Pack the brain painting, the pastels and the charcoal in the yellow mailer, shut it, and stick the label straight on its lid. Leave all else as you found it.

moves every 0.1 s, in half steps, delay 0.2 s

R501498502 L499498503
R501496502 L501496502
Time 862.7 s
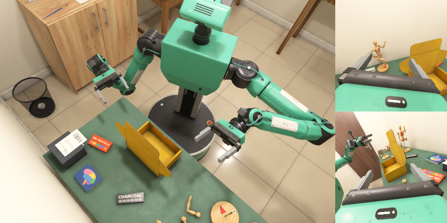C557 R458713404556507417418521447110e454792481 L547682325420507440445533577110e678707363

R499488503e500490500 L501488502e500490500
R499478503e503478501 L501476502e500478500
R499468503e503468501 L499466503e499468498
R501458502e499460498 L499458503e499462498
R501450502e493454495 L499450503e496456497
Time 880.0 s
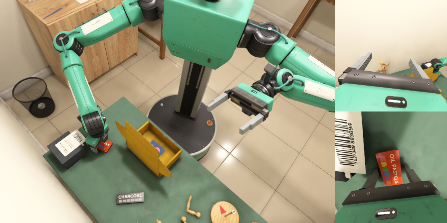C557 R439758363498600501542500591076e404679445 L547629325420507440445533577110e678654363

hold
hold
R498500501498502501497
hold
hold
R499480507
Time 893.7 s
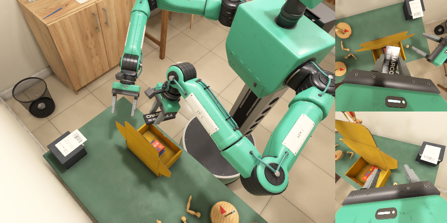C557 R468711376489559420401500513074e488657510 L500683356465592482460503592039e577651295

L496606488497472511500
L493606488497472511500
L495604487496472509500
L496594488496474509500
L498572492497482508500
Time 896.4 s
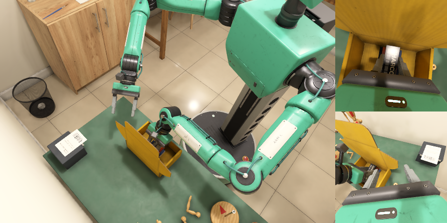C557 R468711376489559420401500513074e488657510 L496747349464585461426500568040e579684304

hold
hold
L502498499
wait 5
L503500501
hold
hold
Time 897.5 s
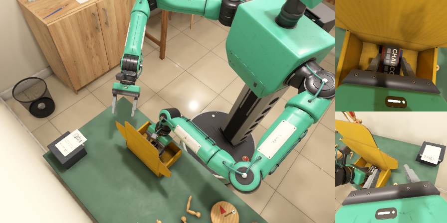C557 R468711376489559420401500513074e488657510 L496749349464585461426500568059e579685304

hold
L504480500
L508456503
L514432501501502502500
L524420499497506504503
L541426487496516509500
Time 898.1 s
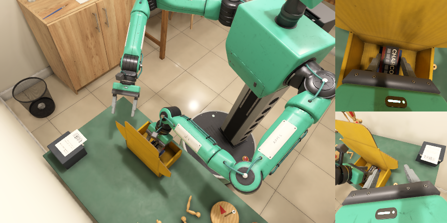C557 R468711376489559420401500513074e488657510 L497745349464585461427500568059e579683303

L558440476491524514505
L562454467491526516500
L560458464491528516503
L555460458491530516500
L549460452491530516503
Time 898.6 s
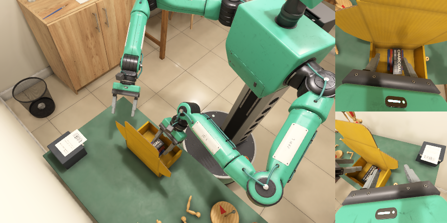C557 R468711376490559420401500513074e488657510 L508727345450578463439497579065e590675291

L541460445491528516500
L535460438491528516500
L531460438492528515500
L526464441492526515503
L519472454493520513500
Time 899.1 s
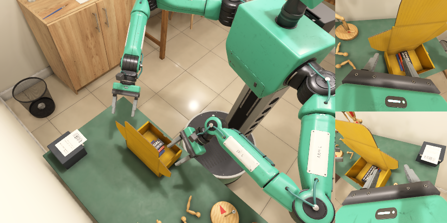C557 R468711376489559420401500513074e488657510 L520717331430566474463498593071e618666276

L512482471495512507500
R501498502 L504490486
hold
L502498499500500500500
hold
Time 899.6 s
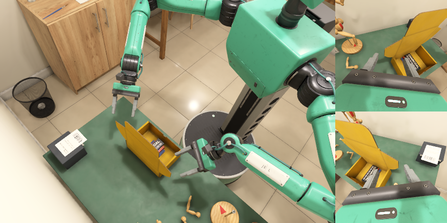C557 R468711376489559420401500513074e488657510 L525710321421559482478500598074e637660272

L503498501
hold
hold
hold
L499500503
hold
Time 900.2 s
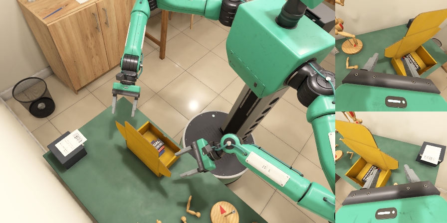C557 R468711376489559420401500513074e488657510 L525710321421559482478500598074e638660272

hold
hold
R501510484 L484510499
R499524464 L464524496
R495536448 L447536494e451512506
R492538443500500500484 L442540492502502499484
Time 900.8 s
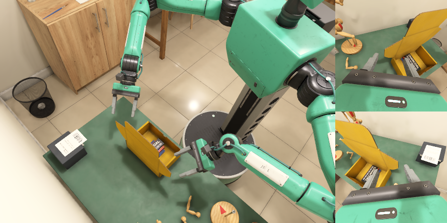C557 R468711374489559420401500513074e487657508 L523711321421559482478500598074e636661272

R496532450 L449532493
R499520464501502502479 L466524495500500500488
R502510487501504502500 L487510500500498500500
R508504503500506500485 L503504505502494499484
R508500516500514500500 L515500508502486495500
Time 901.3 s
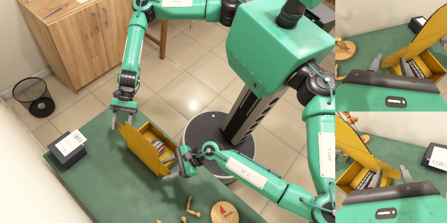C557 R466720361489559420401500514052e485663495 L509721318421559483478500598053e625664274

R513500520500520500490 L522500516503478492489
R516500521500524500500e512540519 L524500519502476490500
R519498519500526500490e513540511 L520500521503476489490
R524498515500526500500 L516500526504476491500
R523498510500526500490 L511502526504474491493
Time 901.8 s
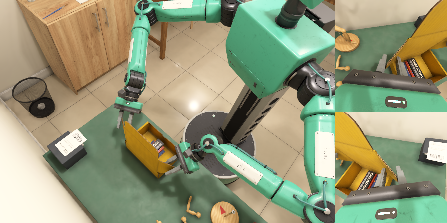C557 R469721364478559423404500527029e487671498 L513722320428564473465499594028e621666275

R525498505498524501490 L505502527504474491500
R524498503499524503493 L502502526504474491493
R527498495501524502496 L497500529506476490500
R521498493501526502509 L494500523506474490500
R524498490500518500500 L494500519503474494500
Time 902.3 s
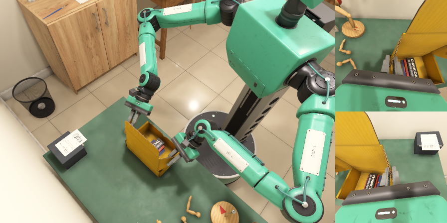C557 R475721366461559429412500548005e491682498 L514722328440571461445499583008e607669280

R522498486498508501505e499510473 L494498514501476497495
R518498486 L494498510500476500500
R512498489 L493498508500478500500
R511498492 L495498507500482500500
R510498493 L497498506501488502500
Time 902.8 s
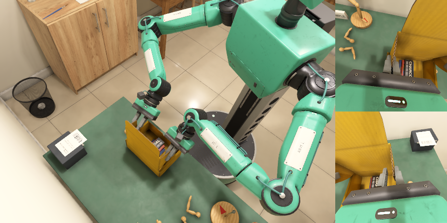C557 R480721363451559435420500560020e492687491 L513723332455574451427500568002e595673287

L498498505501494502500
R507498496
hold
hold
hold
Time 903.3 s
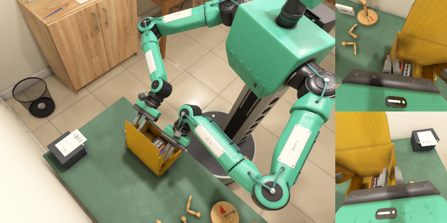C557 R481721362451559435420500560020e492687490 L512723332461574446419500559002e591674290

R506500503500494500504 L503500505496502505500
R508502507498490501508 L505504509489502510500
R513506511496488502500 L509508513482502517500
R518508513496486502503 L513510516479502520500
R521510514496486502500 L513512516478502523500
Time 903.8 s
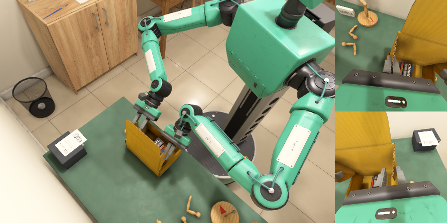C557 R481721363453558434418500558029e492687491 L512723333458571443419500559002e590675290

R520512512496486502500 L511514517476502524500
R518514513496486502500 L511516517476502524500
R518514513495488503500 L510518515475502522500e481520524
R516516514495488503500e514516527 L509518513475502522500e479518525
R516518514496486502500e518524526 L509518513478502523500e484524525
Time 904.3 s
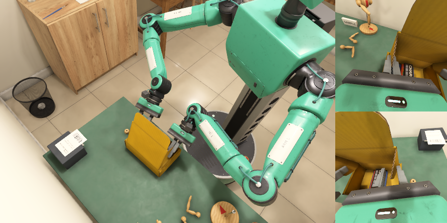C557 R486725367461555427412500547032e493688499 L516727336446547430420497560002e587681295

R514520513496486502500e520524525 L508520511478502523500e504552525
R514520513496488502500e517520523 L508520511477502521500e543596525
R512516510496490502503 L508516507482502517500e550590521
R509512504496492502500 L506512503487502514500e531554515
R504506503 L504506503e513522507
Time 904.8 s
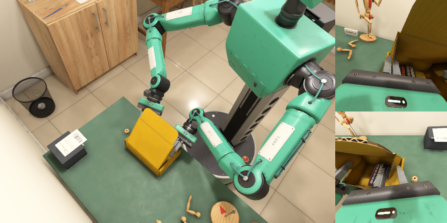C557 R489730370468552420407500537032e498693506 L517732339439518422421494561002e587693302

hold
L501500502500502500500
hold
hold
hold
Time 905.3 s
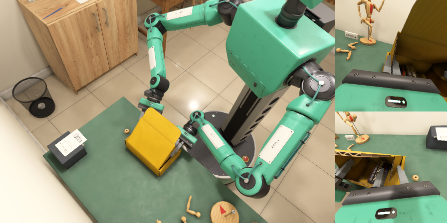C557 R490732371470550419406500534035e499694508 L518734340439509422421494561002e591700304

R511486517e508504516
R517472536500498500500e516502539
R516448552501488502500e512480557
R512428557503478505505
R506418551504470507500
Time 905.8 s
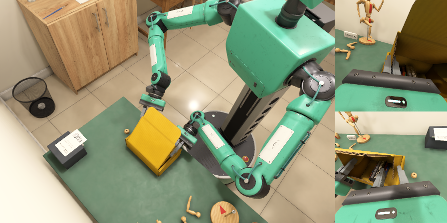C557 R492728376472550418406500533035e501694512 L518734340438509422422493562002e591700304

R502414542504464507508
R500418538504464507500
R499424537505466509504
R499430528505466509500
R500434518504464507504
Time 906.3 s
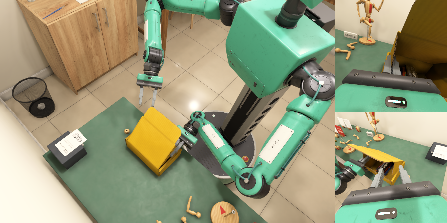C557 R492707389493552415400493504048e497669527 L518734340438509422422493562002e591700304

R504444503504464507500
R510458485504462507504
R514474466504460507500e473502449
R513488448505460509504e465508430
R515500429505462509500
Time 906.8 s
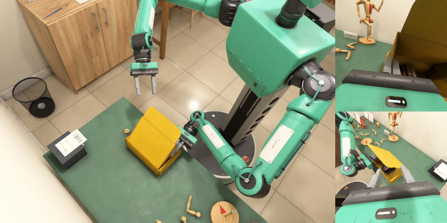C557 R493693391517555418406486470056e496655529 L518734340438509422422493562002e591700304

R516510419505464509504
R516516415505464509500
R516516415505462509500
R519520429504466507500
R522526452503476505500
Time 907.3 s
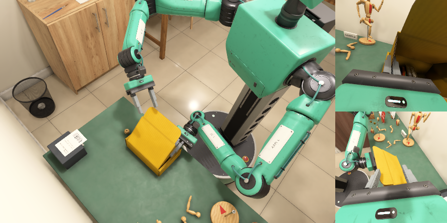C557 R496695370540560431424481438064e486659504 L518734340438509422422494562002e591700304

R525534482500486504500
R526538511499494503503
R522544525e504514516
R516552521e505518513
R504558507
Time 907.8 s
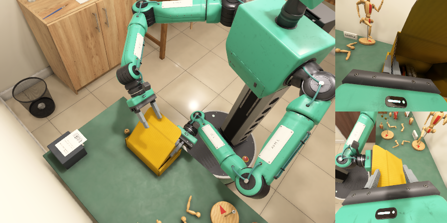C557 R502703364549562439436479426067e485665489 L518734340437509422422494562002e591700304

R492560493 L502498499
R488554486501500502500
R491546487
R493532490
hold
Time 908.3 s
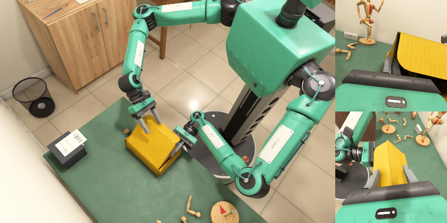C557 R502717364550562440436480426067e486671489 L518734340438508422422494562002e591700304

R499504498
R499502498501500502471
hold
R501498497
hold
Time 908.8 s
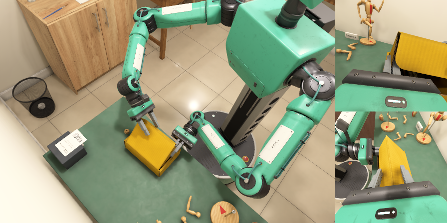C557 R501720363550563440436480426045e486673487 L518734340439509422421495561002e591700304

hold
R504498498498502501497
hold
hold
R502500499500500500500 L504500503503502501513
hold
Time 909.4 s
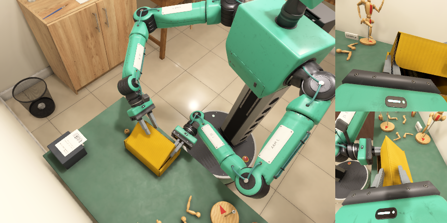C557 R501720363549563440436479426041e486673488 L518734340439509422421495561002e591700304

L501498502
R504502500500500500503 L501498502501500502500
hold
R504500498 L510498511e515522508
R504500498500500500497 L522494525e538552516
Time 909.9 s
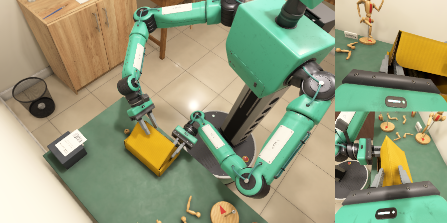C557 R501720363549563440436479426044e486673488 L518734340438509422421494562015e591700304

L539492547e559582534
R502500499501502502494 L554490564e571600553
L554488555499508498500e574578538
R503500501500500500500 L542488528499520494497e569534498
R505504502496500502500 L529490503498530492500e570502465
